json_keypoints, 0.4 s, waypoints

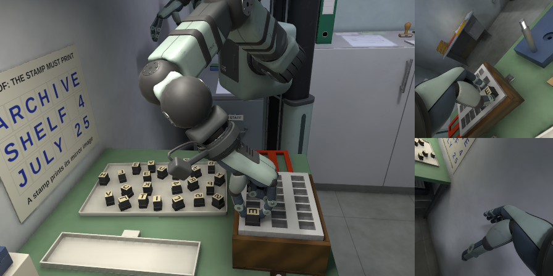R 282 -139 251, 0 0 -100, 100 0 0, 81, tips 13 -10 103, 18 89 104, 3 90 105, -11 90 102. L 361 586 98, 2 -1 -100, 88 -47 2, 6, tips 13 -26 104, 13 -52 105, 5 -38 52, -9 -36 47. Base. Camera 547 906 425, -30 -83 -47, -93 37 -5
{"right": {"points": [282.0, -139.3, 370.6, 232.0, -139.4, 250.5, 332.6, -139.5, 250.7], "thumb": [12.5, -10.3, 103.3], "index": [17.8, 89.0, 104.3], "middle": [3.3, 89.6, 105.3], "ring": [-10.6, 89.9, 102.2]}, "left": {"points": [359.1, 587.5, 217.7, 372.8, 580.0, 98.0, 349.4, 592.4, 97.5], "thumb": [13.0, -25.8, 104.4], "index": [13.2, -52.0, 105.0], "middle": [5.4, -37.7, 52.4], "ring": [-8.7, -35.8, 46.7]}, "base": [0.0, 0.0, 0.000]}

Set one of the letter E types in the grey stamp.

{"right": {"points": [282.2, -138.9, 370.2, 231.7, -138.9, 250.3, 332.3, -138.9, 250.2]}, "left": {"points": [359.3, 587.9, 211.7, 369.9, 581.5, 91.9, 352.3, 590.9, 91.6], "thumb": [17.0, -51.8, 92.4], "index": [18.2, -28.1, 94.0], "middle": [5.4, -37.7, 53.4], "ring": [-8.6, -34.9, 47.5]}, "base": [-0.6, 0.0, 0.000]}
